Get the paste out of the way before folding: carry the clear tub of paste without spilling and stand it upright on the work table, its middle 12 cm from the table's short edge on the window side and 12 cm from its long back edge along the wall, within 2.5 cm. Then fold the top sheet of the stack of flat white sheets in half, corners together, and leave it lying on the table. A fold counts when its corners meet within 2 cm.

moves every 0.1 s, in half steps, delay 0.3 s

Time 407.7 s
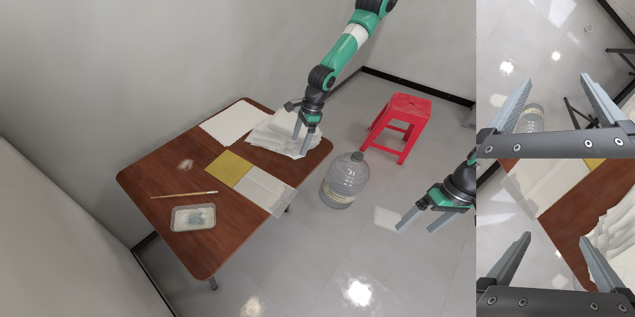C550 R553650391488598485487513598080e593545427 L618650311488598487401488500080e655546350

hold
R501500498499498502500 L499500502498502499500
R503502495499496504500 L498502501496504501500
R505502489497490510500 L493504502489506501500
R508504484498484516495 L491508502481510503500
R510502478496478524500 L489506501474516505500
R511500476491472527500 L488504499471522509500
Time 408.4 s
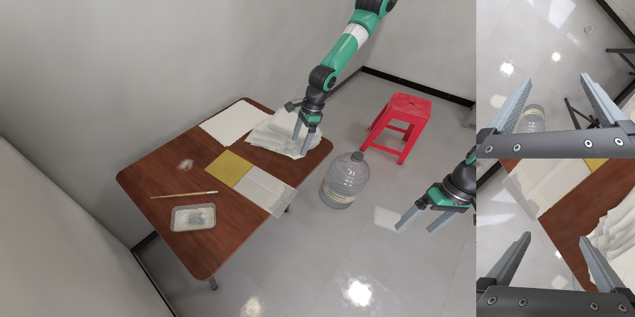C550 R553650390487598484485514598080e593545427 L618650312488598486401488502080e656546350

R511494474487468527500 L489498495468524512500
R509492475485466527495 L489494493469526515500
R511488476485464527500 L489488493469528517500
R511484476483462525500 L491482494471530517500
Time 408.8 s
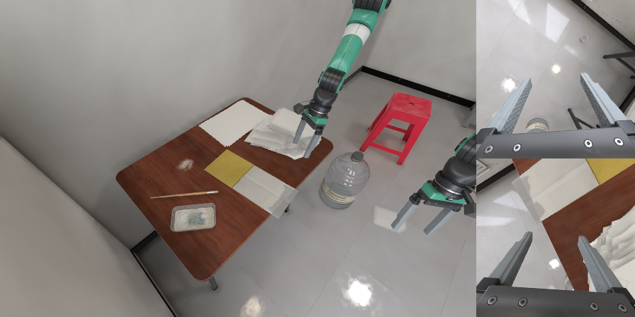C550 R555650387476595479471514595075e592544431 L616651311483595473402486513080e658546352

R514480477482462522500 L490478497473532518500
R516478477482462520495 L491474502475532516500
R521474475483460518500 L488470505477534517500
R526472474483460518500 L487466509477534517500
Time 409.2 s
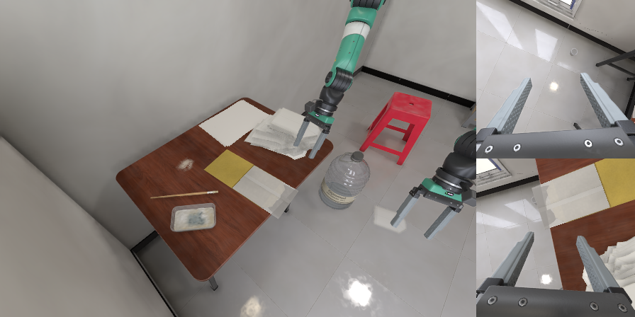C550 R556648383468588465450516585070e591544436 L614649310469587461407481532080e662546354

R529470470483458516500 L484462514479536517500
R531468467483458516495 L481460518479536515500
R533466461484458514500e519498507 L476456521481536516500
R536466458486456513500e525498500 L472452520482538514500
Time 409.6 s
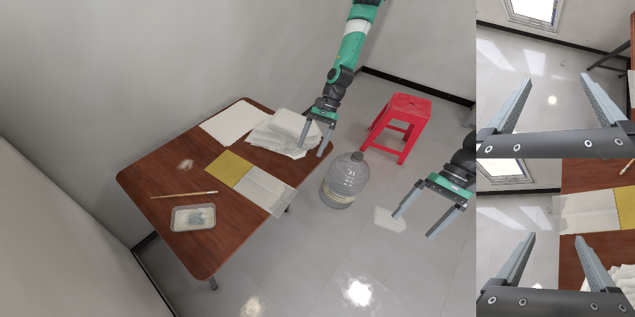C550 R560644379469580449430517569065e593543439 L612644311453577457417479552080e666545358

R536464456487456511500e531498494 L470448519484540512500
R538464452489454510495 L467446516485540510500
R534462451492454508500 L470442513485540509500
R530460450494454509500 L469438506483540508500
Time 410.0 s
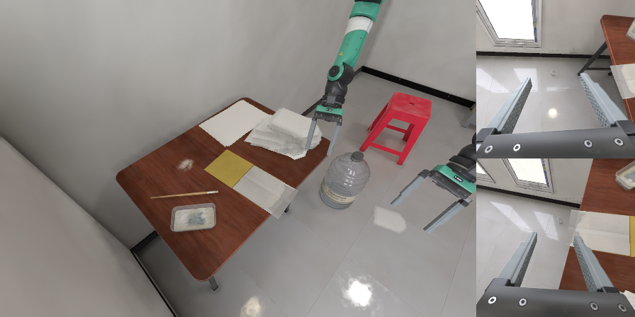C550 R565638373476572435414515548060e595541441 L608637314438568460432479570080e666543364

R522456450494454509500 L474434497484542506500
R517454451494454509495 L480430491484542504500
R511450451496454509500 L488424484487544503500
R508450455497452510500 L494420482488544499500
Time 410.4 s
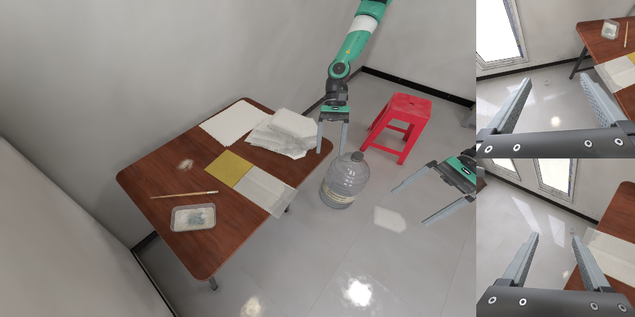C550 R571632364491568427404513524055e599541439 L603627316427561470451484586080e663542371

R503446457502452509500 L499416481490544497500
R500442461504454509495 L503412482491542496500
R500436463506454508500 L504408486491542494500
R503432466506454508500 L504406493492542492500
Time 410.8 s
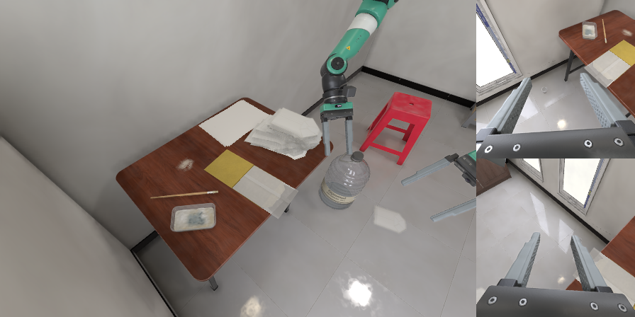C550 R573623356507566425400507497050e600542436 L601614313421559484474491596080e658542372

R505426466508454508500 L504404501492544490500
R510420470510456509496 L504404509495544488500
R515418473510458509500 L502408515495540488500
R519420476510462509500 L499416520494536490500
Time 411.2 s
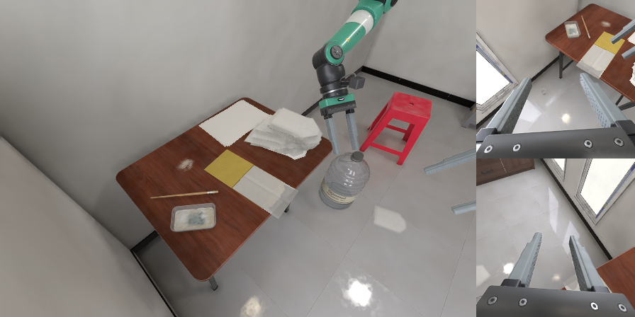C550 R573613350523569432404503471045e597543432 L602598311422562500497497600080e656543369

R519434482509468506500 L497434520496530493500
R518452488507478504500 L495454517497522495500
R512470493504486501500 L497472512499514498500
hold
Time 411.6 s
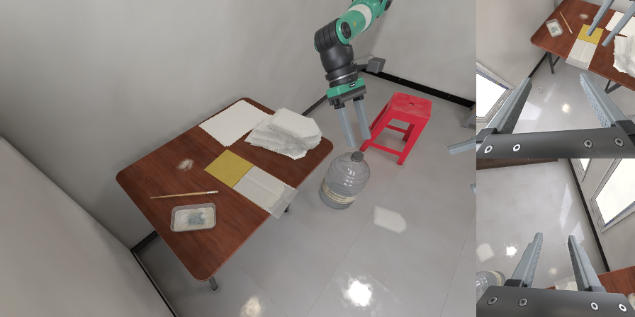C550 R575599346534575443414500449041e591545429 L602583313428568514519500598080e656545363

hold
hold
hold
B501500499
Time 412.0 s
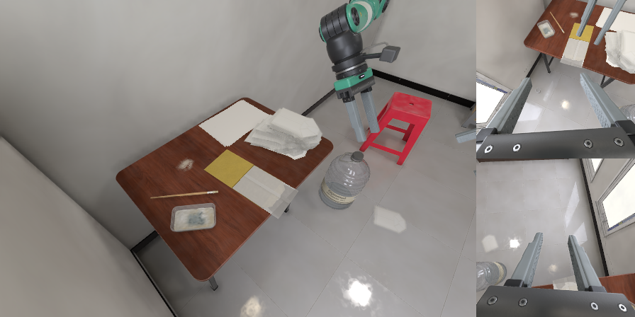C550 R577594345537577448418500442041e588545426 L602579315431570519527500596080e657545360

B506498495
R500500500 B515496488
B525493480
B535490472
B544487464
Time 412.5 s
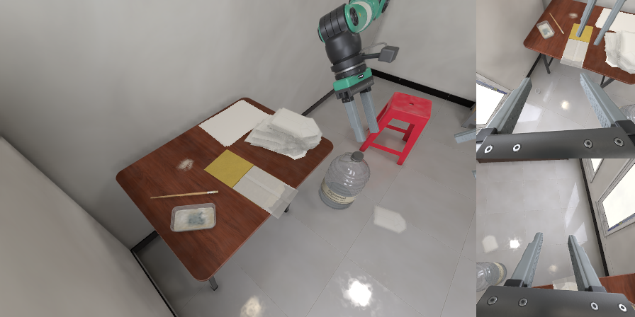C550 R576594344537577447418501443041e588545426 L600579315431569520528500596080e656545360

B552484458
B558482453
B563480449
B566479446
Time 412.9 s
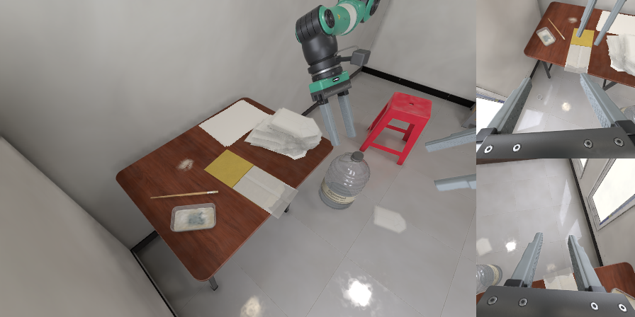C550 R559594340532577444413500450041e579545421 L580579309433569526536500593080e642545350

B568478445
B568478445
B566479446
B562480448
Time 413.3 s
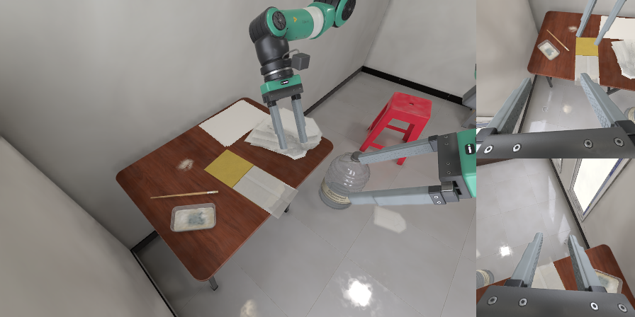C550 R528594337524576440407500464041e561545415 L545579303437569536550500587080e613545335

B557482452
B552484458
B545486464
B536489471
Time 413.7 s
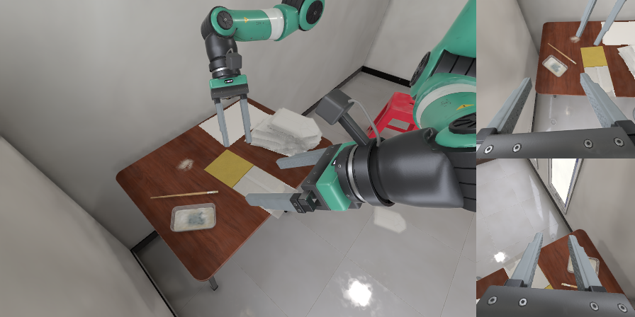C550 R496594339514576437402500478041e540545410 L508579303444569545562500578080e579545324

B526492478
B516496487
hold
hold
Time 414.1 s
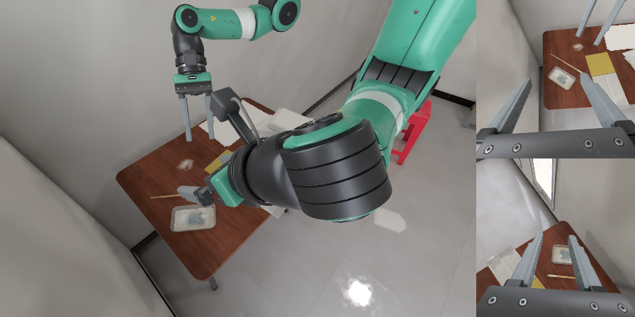C550 R476594343508577436401500488041e526545409 L484579306448569550570500571080e555545319

hold
hold
hold
hold
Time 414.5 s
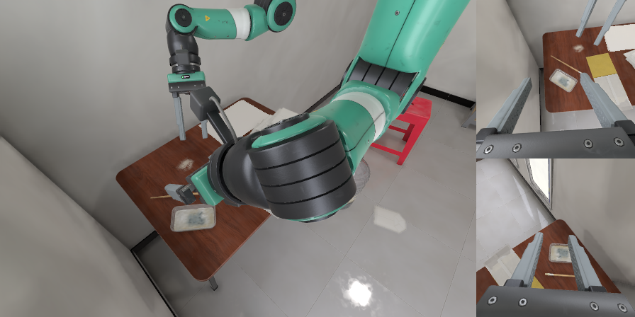C550 R474594344507577436401501490041e523545409 L481579306449569551571500570080e550545319

R500506500 L500506500
R500514500e500514500 L500514500e500514500
R500524500e500526500 L500524500e500526500
R500536500e500540500 L500536500e500540500
R500544500e500546500 L500544500e500546500
R500556500e500550500 L500556500e500550500
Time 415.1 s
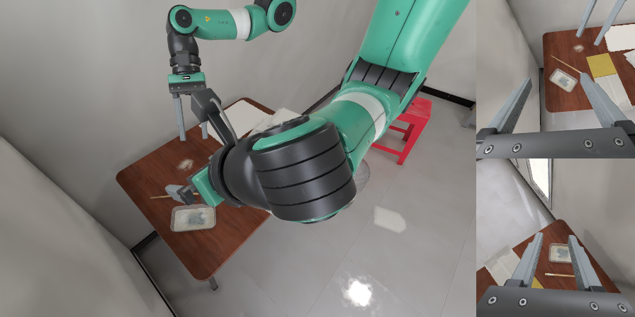C550 R473595344507577436401500490041e523546409 L481579306449569551571500571080e550545319

R500564500e500552500 L500564500e501552502
R500562500e500552500 L500562500e502552501
R500556500e500552500 L500556500e500552500
R500552500e500552500 L500552500e500552500
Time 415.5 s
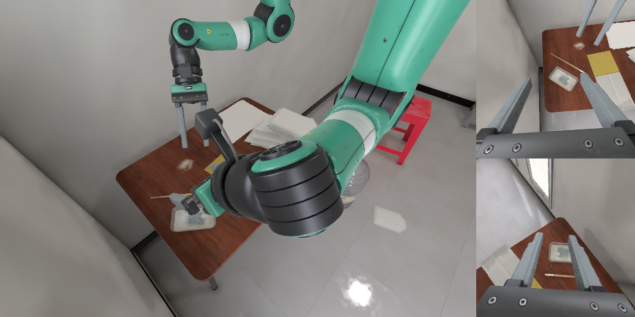C550 R473602344507577436401500490041e523553409 L481586306449569551571500571080e550552319

R500552500e500552500 L500552500e500552500
R500550500e500552500 L500550500e500552500
R500552500e500552500 L500552500e500552500
R500550500e500552500 L500550500e500552500
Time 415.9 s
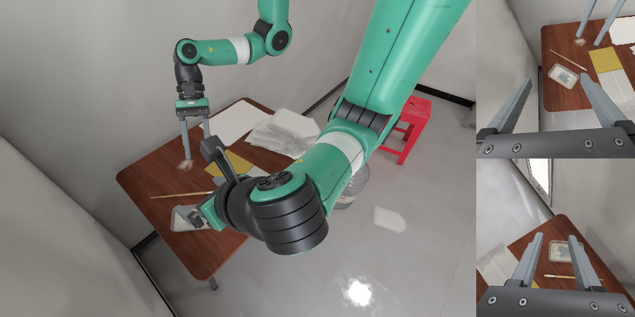C550 R473612344507576436401500490041e523562409 L481597306449569551571500570080e550561319

R500550500e500552500 L500550500e500552500
R500552500e500552500 L500552500e500552500
R500552500e500552500 L500552500e500552500
R500552500e500552500 L500552500e500552500
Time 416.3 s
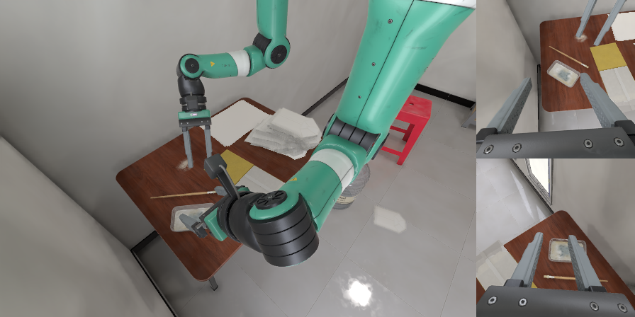C550 R473621344507577436401500490041e523570409 L481605306449569551571500570080e550570319

R500554500e500552500 L500554500e500552500
R500552500e500552500 L500552500e500552500
R500550500e500552500 L500552500e500552500
R500550500e500552500 L500552500e500552500
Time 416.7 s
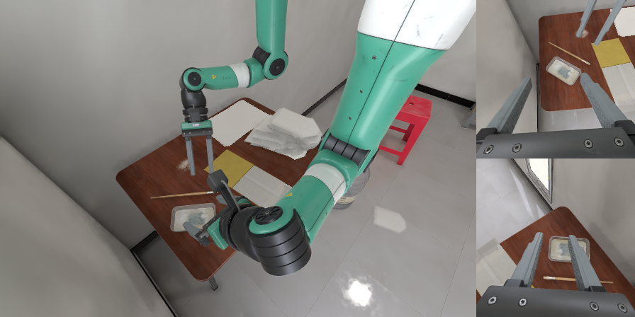C550 R473629344507577436401500490041e523579409 L481614306449569551571500570080e550579319

R500550500e500552500 L500550500e500552500
R500552500e500552500 L500550500e500552500
R500552500e500552500 L500550500e500552500
R500554500e500552500 L500552500e500552500
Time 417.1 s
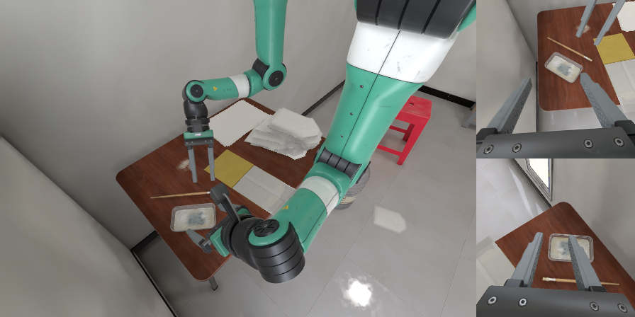C550 R473638344507577436401500490041e523588409 L481623306449569551571500571080e550587319

R500550500e500552500 L500552500e500552500
R500552500e500552500 L500552500e500552500
R500552500e500552500 L500552500e500552500
R500552500e500552500 L500552500e500552500
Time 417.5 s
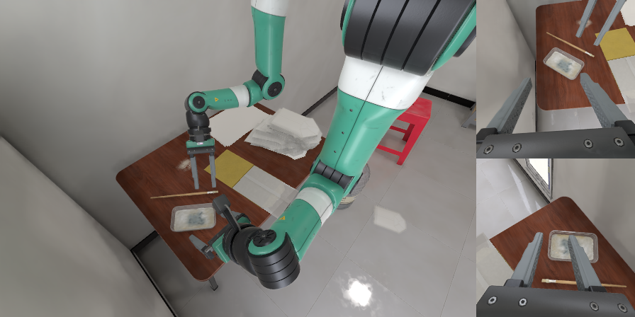C550 R473647344507577436401500490041e523597409 L481631306449569551571500571080e550596319

R500550500e500552500 L500550500e500552500
R500544500e500552500 L500544500e499552498
R500534500e500548500 L500534500e499550498
R500524500e500536500 L501524498e499536498
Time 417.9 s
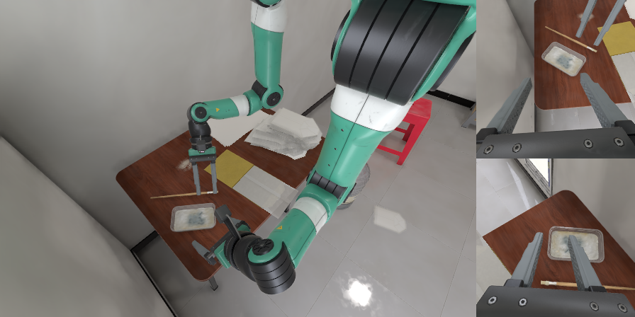C550 R473656344507577436401500490041e523605409 L481640306449569551571500571080e550605319

hold
L500506500
hold
hold
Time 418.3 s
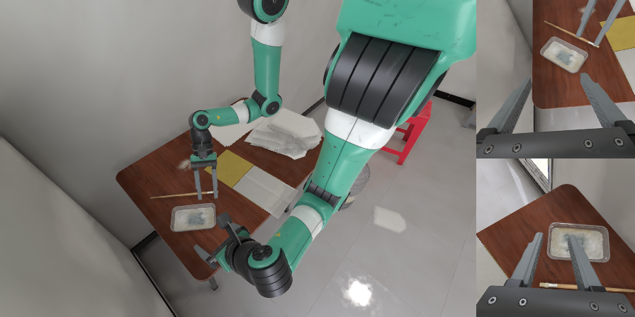C550 R473662344507577436401500490041e523613409 L481647306449569551571500571080e550613319

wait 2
R503512497500500500497
R506528493500500500491
R513552489
R517570484500500500494
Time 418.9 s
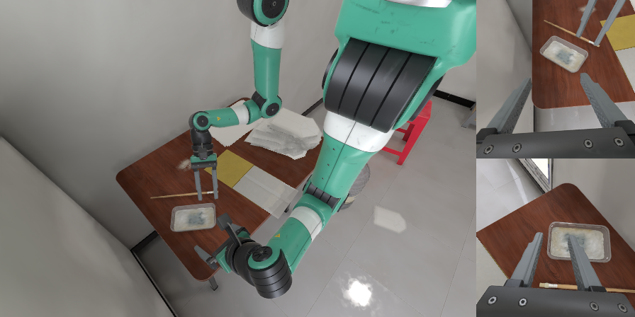C550 R473663344507577436401500490041e523614409 L481647306449569551571500571080e550614319

R517574482
R513566483
R508556484501500502500
R506550485
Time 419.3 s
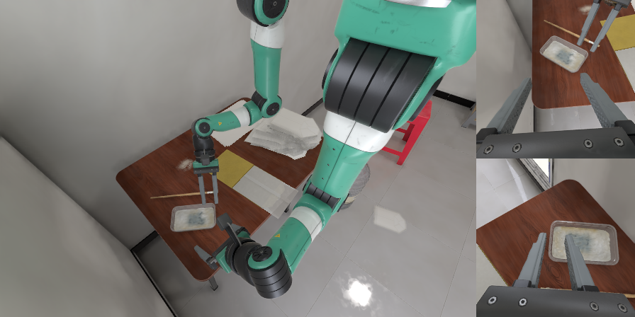C550 R475670342507576436401501490030e523614410 L481647306449569551571500571080e550614319

R504544486
R501536488
R500522494
hold
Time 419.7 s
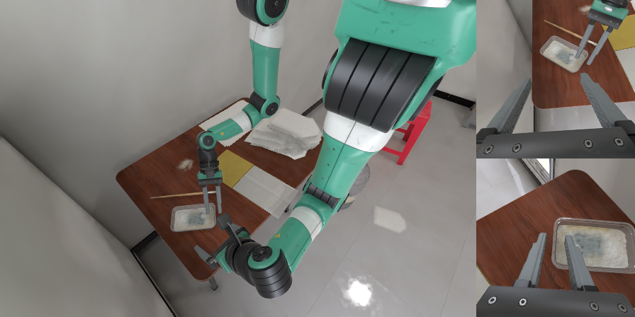C550 R477680339507577436401500489030e521614410 L481647306449569551571500571080e550614319

hold
R500502500500500500470
hold
hold
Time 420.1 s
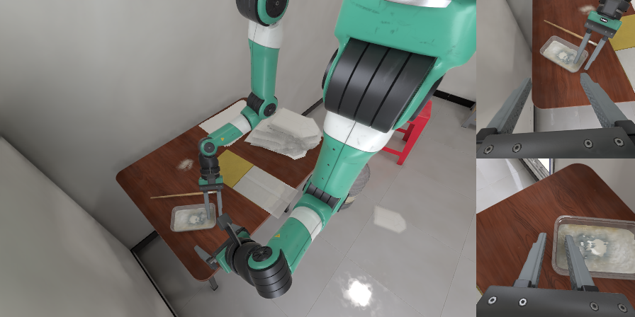C550 R477685338507577436401500489030e519614409 L481647306449569551571500571080e550614319

hold
hold
R502500501
hold
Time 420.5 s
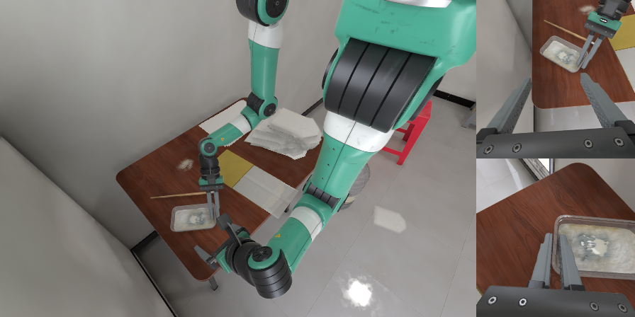C550 R477685338507577436401500489006e519614409 L481647306449569551571500571080e550614319

R502490501499500502500
R502478501498500508500
R502460499498498516500
R502448499496498522500
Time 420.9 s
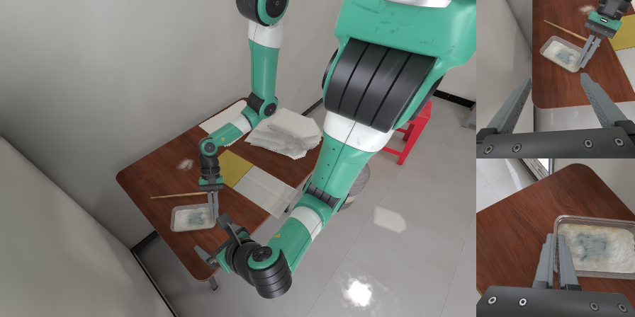C550 R477685338506577436401499490005e520614409 L481647306449569551571500571080e550614319

R501448498496500522500
R500456500497500520500
R500472500
hold
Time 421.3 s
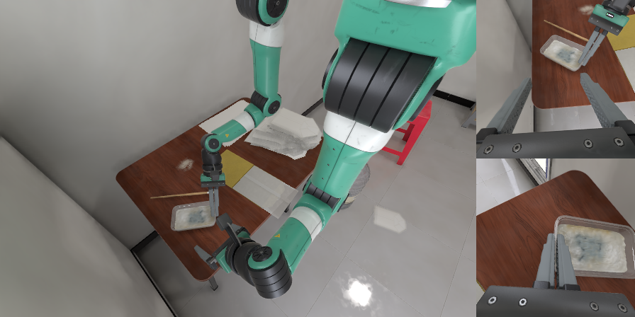C550 R478679338501577436401491489003e523614412 L481647306449569551571500570080e550614319

hold
hold
hold
R490500508499502502500
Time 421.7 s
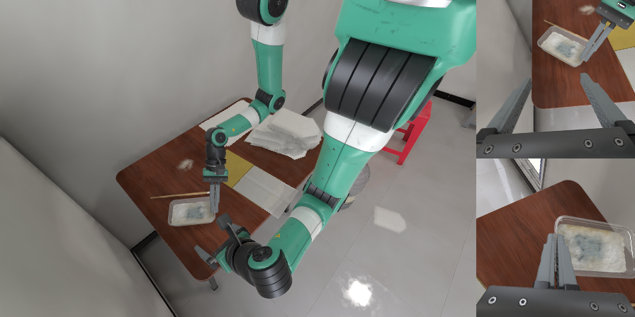C550 R477674338494575435402483489002e527613415 L481647306449569551571500570080e550614319

R476500519499504502500
R454500540500510500500
R433500557500514500500
R412500574502518501500
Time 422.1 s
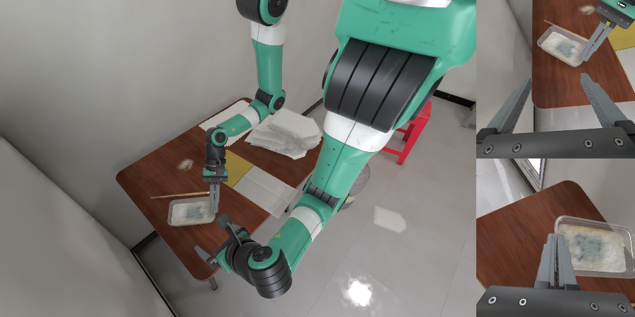C550 R477673338494575435402483489002e527613415 L481647306449569551571500571080e550614319

R399500583501518502500
R392500589501520502500
R391502591502520501500
R391502591502522501500
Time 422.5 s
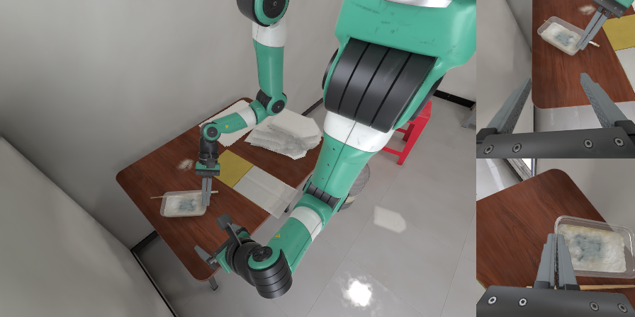C550 R468674346490575435402483496002e527613411 L481647306449569551571500571080e550614319

R391502591502520501500
R391500591502520501500
R394500590502520501500
R404502582502520501500
